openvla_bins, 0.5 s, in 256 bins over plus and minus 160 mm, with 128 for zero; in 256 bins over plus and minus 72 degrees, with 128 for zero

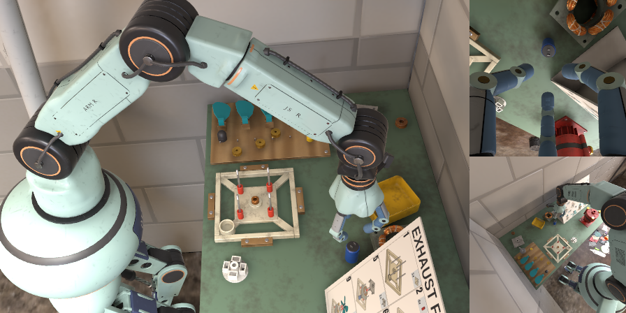R 229 132 1038, 11 64 76, 26 72 -64, 40, tips 0 -28 147, 24 14 147, -24 14 146. Base. Camera 1035, -10 -64 -77

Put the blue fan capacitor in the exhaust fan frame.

132 153 158 128 128 128 72 128 128 128 128 128 128 128 128 128 128 128 128
